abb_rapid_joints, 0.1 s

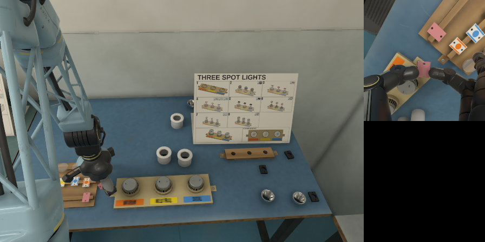R joints -3 30 0 141 -1 9 -32, 463 24 68, 0 0 -100, 81 58 1, 16, tips 0 -22 158, 30 101 174, 0 18 160, -30 105 172. Torso joints 541. Base. Camera -16 -194 873, 69 -7 -72, -8 -100 2
MoveAbsJ [-2.8,29.7,0.5,141.0,-0.8,9.0,-31.7], vmax, fine, tool0;
g_MoveTo 16.4;
Set_thumb [0.0,-21.9,157.8];
Set_index [30.3,100.6,173.6];
Set_middle [0.0,17.8,159.7];
Set_ring [-30.3,105.1,171.7];
Set_torso [540.6];
Set_base [0.0,0.0,0.0];

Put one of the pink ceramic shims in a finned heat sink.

MoveAbsJ [1.1,29.7,-1.7,140.4,5.5,9.6,-25.2], vmax, fine, tool0;
g_MoveTo 1.6;
Set_thumb [0.0,-19.6,156.7];
Set_index [30.3,100.3,173.7];
Set_middle [0.0,13.8,157.9];
Set_ring [-30.3,105.6,171.4];
Set_base [-0.1,0.0,0.0];
